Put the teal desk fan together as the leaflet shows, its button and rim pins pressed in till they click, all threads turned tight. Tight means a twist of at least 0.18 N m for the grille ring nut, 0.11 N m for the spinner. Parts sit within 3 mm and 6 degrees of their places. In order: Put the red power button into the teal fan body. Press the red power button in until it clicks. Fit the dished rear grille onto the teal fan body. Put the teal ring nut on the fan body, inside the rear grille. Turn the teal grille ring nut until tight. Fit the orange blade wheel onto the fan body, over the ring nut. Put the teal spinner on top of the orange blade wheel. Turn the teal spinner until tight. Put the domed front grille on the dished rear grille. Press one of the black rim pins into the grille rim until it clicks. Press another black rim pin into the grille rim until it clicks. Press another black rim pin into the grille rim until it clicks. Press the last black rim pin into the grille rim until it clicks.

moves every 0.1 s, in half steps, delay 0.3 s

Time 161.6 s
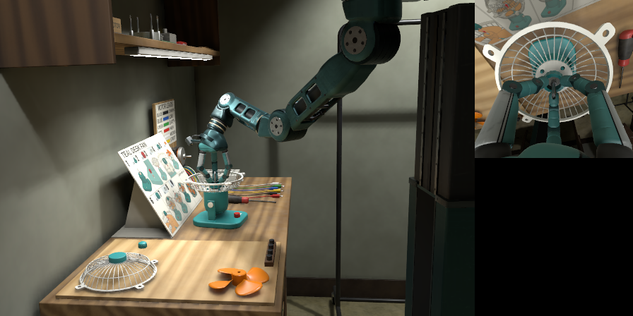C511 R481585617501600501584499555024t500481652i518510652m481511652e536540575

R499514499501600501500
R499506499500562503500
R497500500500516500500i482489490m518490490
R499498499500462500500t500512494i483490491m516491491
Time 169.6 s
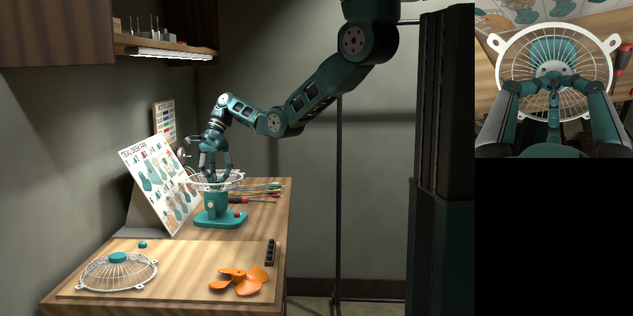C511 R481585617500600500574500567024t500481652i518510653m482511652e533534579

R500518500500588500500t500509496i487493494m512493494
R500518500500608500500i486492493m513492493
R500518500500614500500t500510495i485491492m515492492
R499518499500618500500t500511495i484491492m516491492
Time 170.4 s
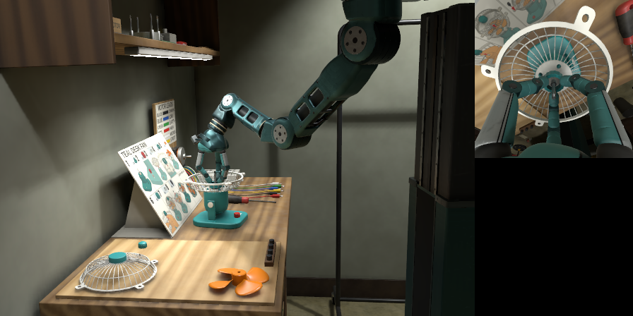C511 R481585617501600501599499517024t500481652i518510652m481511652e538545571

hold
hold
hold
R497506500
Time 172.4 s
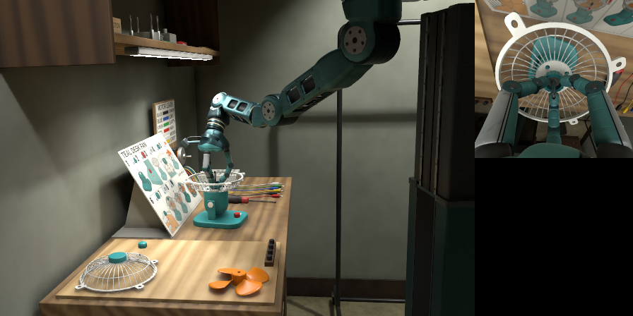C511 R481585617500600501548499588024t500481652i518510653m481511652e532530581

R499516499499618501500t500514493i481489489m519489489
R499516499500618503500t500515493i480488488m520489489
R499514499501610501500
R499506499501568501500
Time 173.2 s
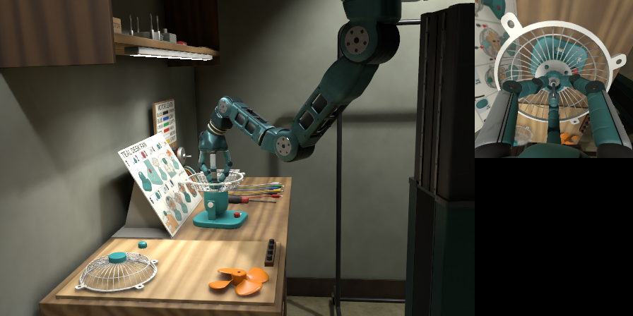C511 R481585617501600500586500449024t500481652i518510652m481511652e538551564

R500498500500386500500
R500498500500386500500
R500498500499386501500t500513494i481489490m518489490
R500498500499386501500
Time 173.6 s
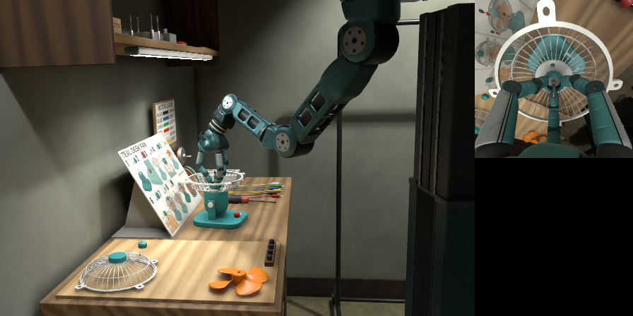C511 R481585617501600500599499487024t500481652i518510652m482511652e539547569

R499500499500394500500
R499506499500434500500
R499512499499488501500i482490490
R500516500500546500500m517490490
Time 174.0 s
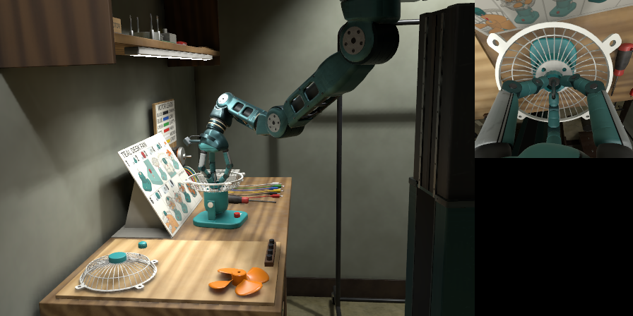C511 R481585617500600500567500575024t500481652i518510652m482511652e533534579

R500516500499590499500m517490491
R500516500499612499500
R500516500500618500500i481489490m518489490
R499516499500618500500
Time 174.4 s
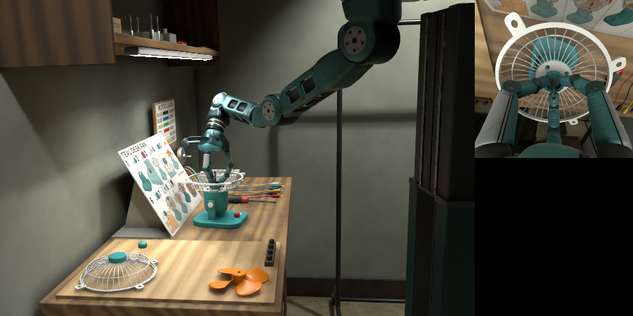C511 R481585617500600501555499584024t500481652i518510652m481511652e532530581

R499516499499616501500
R499516499499616501500
R499514499501610501500
R499508499501570501500
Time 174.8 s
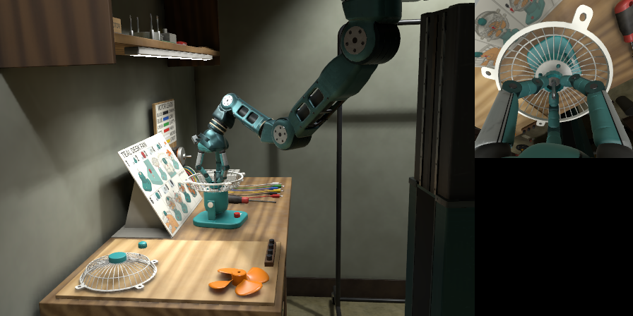C511 R481585617501600500599499515024t500481652i518510652m481511652e538545571

R499500499500518500500
R499500499500458500500
R500500500499412501500
R500500500500392503500i482490490m517490491
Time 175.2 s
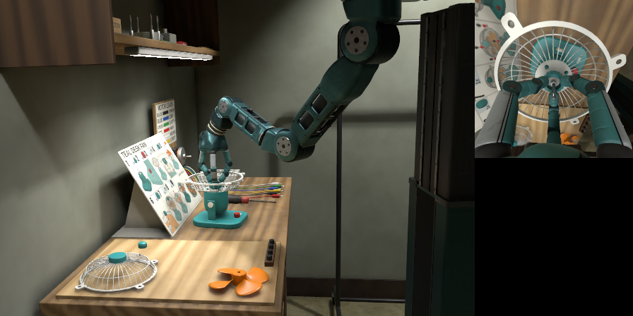C511 R481585617501600500585500447024t500481652i518510652m481511652e538551564

R500500500500386503500
R500500500499384501500t500512494i483490490
R500500500499386501500
R500500500500386500500
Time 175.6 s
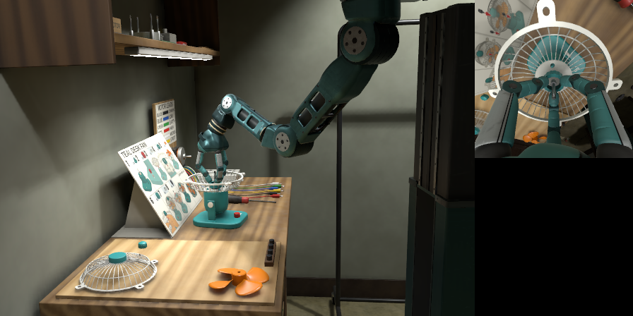C511 R481585617501600500599499487024t500481652i518510653m482511652e539547569

R499500499500394500500
R499508499497434500500
R499514499497486500500t500514494i481489490m518489490
R500516500500546500500
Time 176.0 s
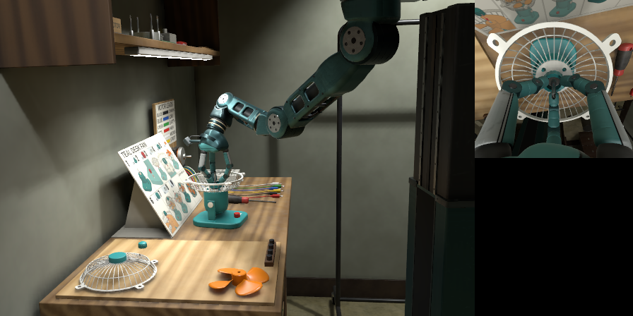C511 R481585617500600501567499575024t500481652i518510653m482511652e533534579

R500518500500592500500t500515493i480488489m520488489
R500518500500612500500m519489489
R500518500500616500500t500514494i481489490m519489490
R499518499500618500500t500513494m518489490
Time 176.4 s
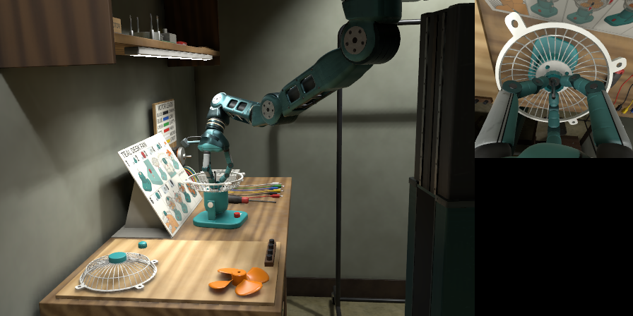C511 R481585617500600500555500584024t500481652i518510652m481511652e531530581

R499518499500618500500
R499518499499618501500i482490490
R499516499500612503500m518490491
R499516499501570501500
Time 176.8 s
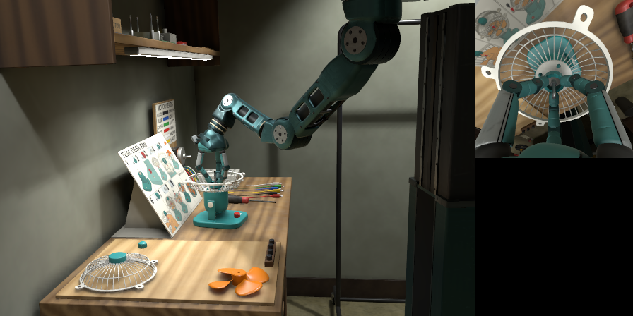C511 R481585617501600501597499526024t500481652i518510652m481511652e538545571

R497516500500526500500m518490490
hold
hold
R497506500500500500500
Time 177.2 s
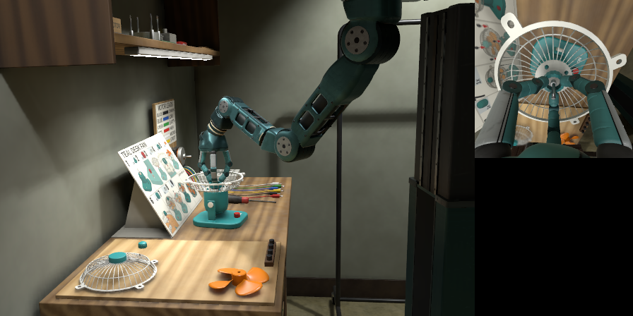C511 R481586617500600500586500449024t500481652i518510652m481511652e539551564

R497498500500492500500
R499496499500458500500
R499496499500420503500
R500496500500402503500
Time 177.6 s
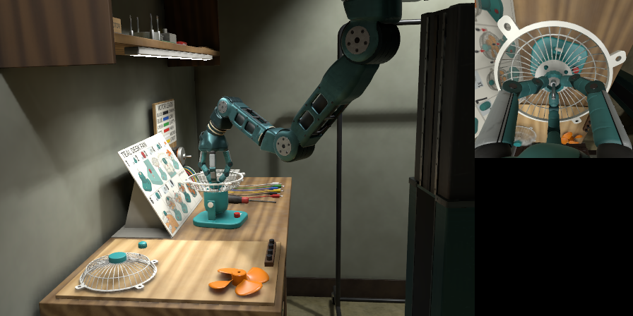C511 R481586617500600500583500445024t500481652i518510652m481511652e538550564

R500496500500396503500
R500498500500396500500
R499498499500396500500
R500498500500396500500
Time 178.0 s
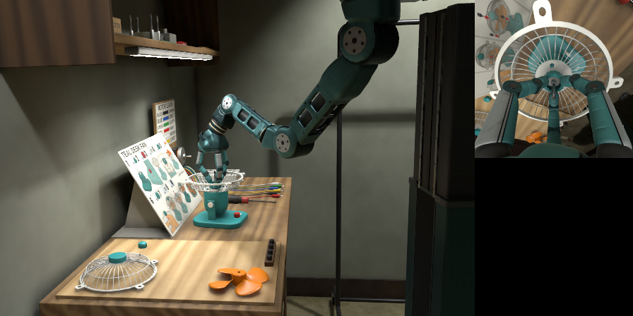C511 R481585617501600500600499492024t500481652i518510652m482511652e539548568

R500498500499404501500
R499504499499440501500
R499512499500488500500
R499514499500542500500
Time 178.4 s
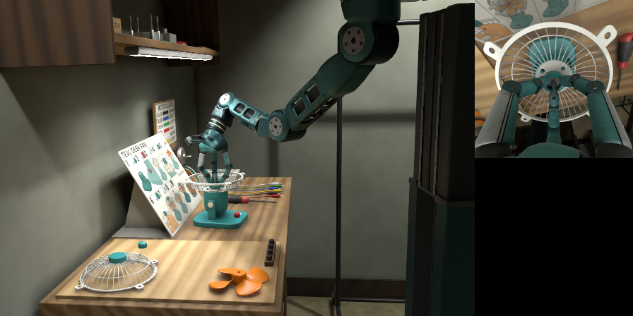C511 R481585617500600501576499566024t500481652i518510652m482511652e535537577

R500516500499582499500
R500516500499600499500
R499516499500606500500
R499514499500608500500
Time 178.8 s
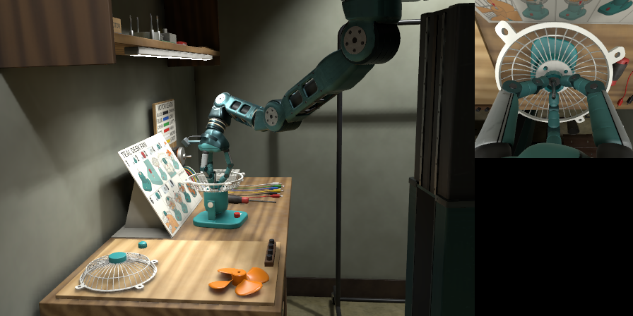C511 R481585617500600501566500575024t500481652i518510652m481511652e533534579

R499514499500608500500
R499514499500606500500
R499514499501600501500
R499506499501562501500
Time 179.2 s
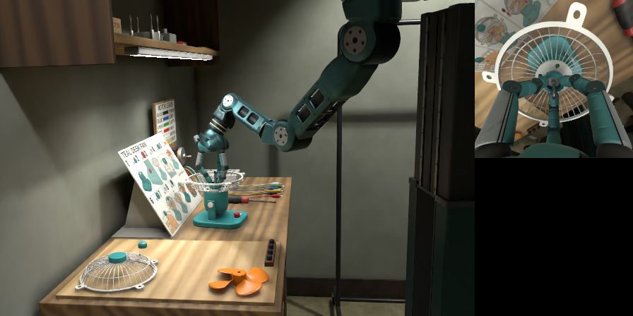C511 R481585617501600500600499508024t500481652i518510652m481511652e538546570

R497500500500514500500
R499498499500462500500
R499498499500420503500
R500498500499402501500
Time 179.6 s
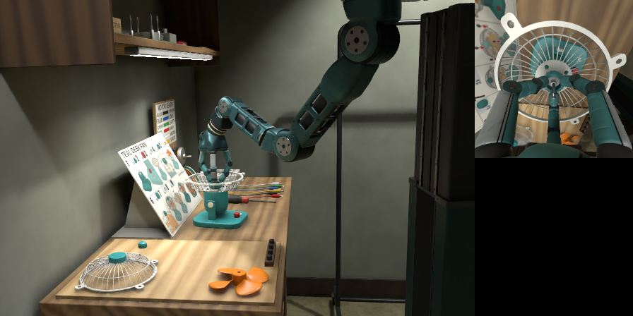C511 R481585617500600500585500447024t500481652i518510652m482511652e538551564

R500498500500398500500
R499498499500396500500
R500498500499396501500
R500498500499396501500
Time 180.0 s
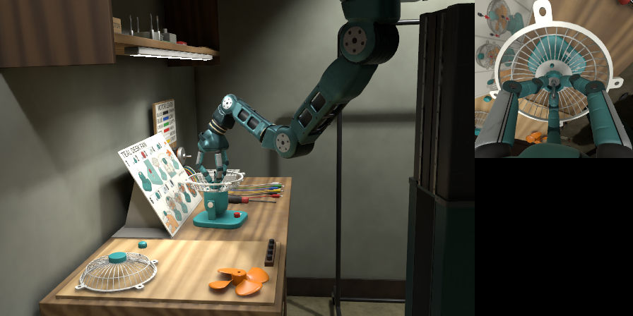C511 R481585617501600500600499493024t500481652i518510652m482511652e539548568

R499500499500404500500
R499506499500442500500
R499512499499488501500
R500514500500542500500
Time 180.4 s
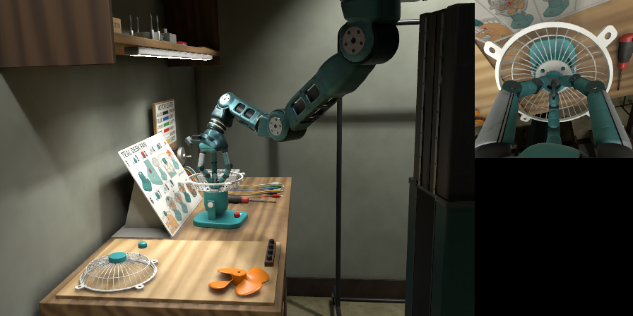C511 R481585617500600500575500566024t500481652i518510652m482511652e535537578

R500516500499584499500
R500516500499602499500
R499516499500606500500
R499516499500606500500
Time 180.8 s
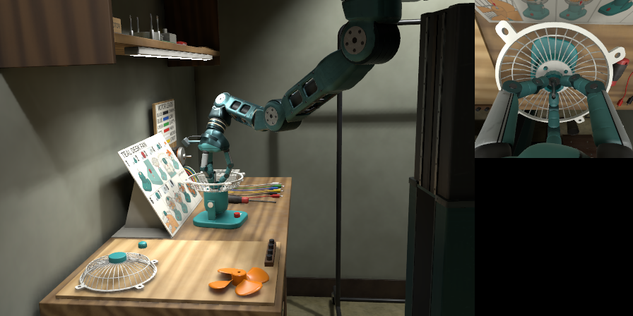C511 R481585617500600501566500575024t500481652i518510652m481511652e533534579

R499516499500608500500t500514494i481489490m519489490
R499516499500608500500
R499514499501600501500
R499508499501562501500
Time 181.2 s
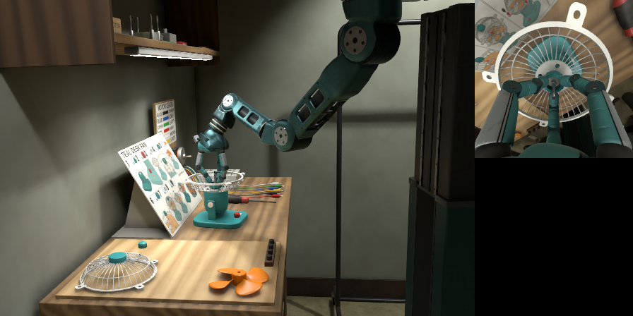C511 R481585617501600500600499509024t500481652i518510652m481511652e538546570

R497500500500514500500t500513494i482490490m517490491
R499498499500462500500t500512494i483490491m516491491
R499498499499422501500t500511495i485491492m515491492
R500498500499402501500t500510496i486492493m514492493
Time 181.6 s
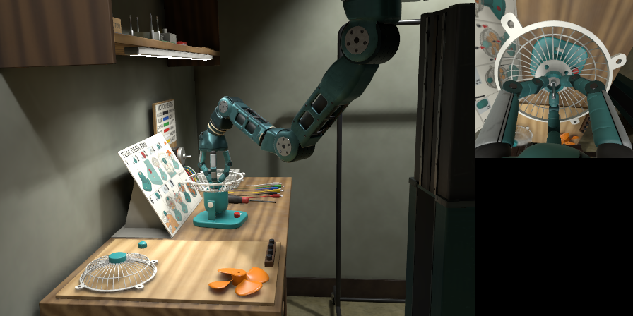C511 R481585617500600500584500447024t500481652i518510653m482511652e538551564

R500498500501396501500
R500500500501396501500m513492493
R500500500500396500500t500509496i487493494m512493494
R500500500499396499500t500508496i488493494
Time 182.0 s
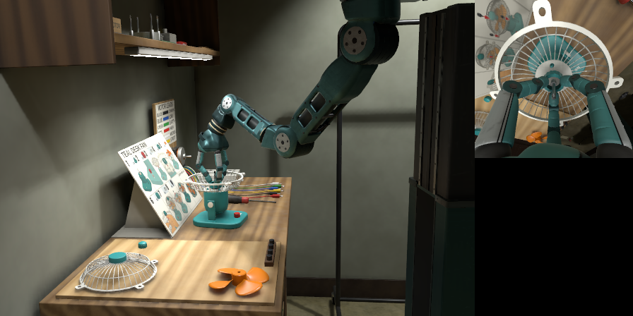C511 R481585617501600500600499493024t500481652i518510653m482511652e539548568

R499500499499404499500t500507497i489494495m510494495
R499506499499442501500
R499514499499488501500m511494495
R499516499500542500500
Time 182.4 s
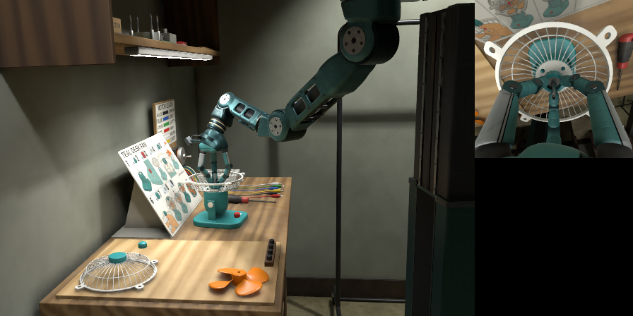C511 R481585617500600501575499566024t500481652i518510653m482511652e534537578

R500518500500582497500t500508496i488493494
R500518500499602499500m512493494
R500518500500606500500t500509496i487493494
R499516499500608500500t500512495i484491492m516491492
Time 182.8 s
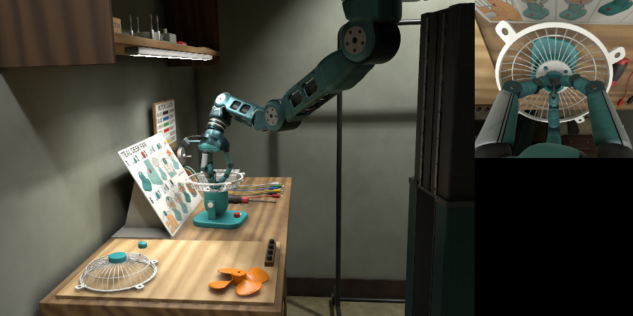C511 R481585617500600501566500575024t500481652i518510653m481511652e533534579

R499516499500608500500t500515493i480488489m520488489
R499516499499608501500i479488488
R499516499500600503500
R497516500501562501500
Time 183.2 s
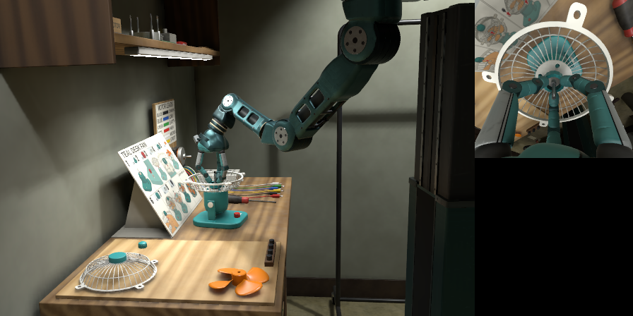C511 R481585617501600500600499509024t500481652i518510652m481511652e538546570

R497516500500524500500
hold
hold
R497506500
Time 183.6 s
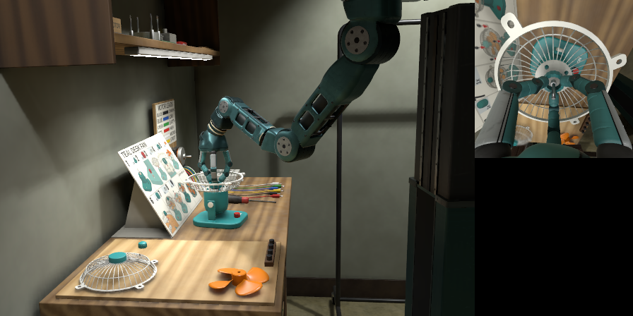C511 R481586617500600500586500449024t500481652i518510652m481511652e539551564

R497498500500492500500
R499498499500452500500
R500498500500412503500
R500498500500392503500t500514493i480489489m519489489
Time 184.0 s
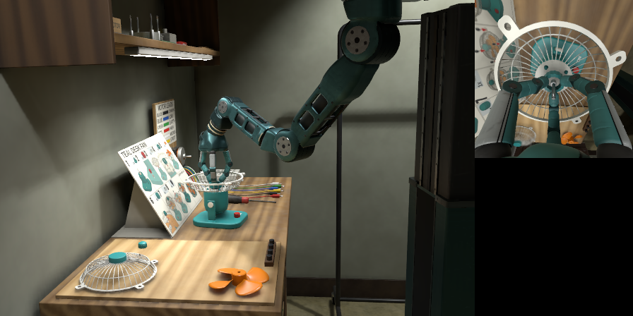C511 R481586617501600500583499445024t500481652i518510652m481511652e538551564

R500498500500386500500
R500498500500386500500t500513494i481489490m518489490
R500498500499386501500i482489490
R500498500499386501500
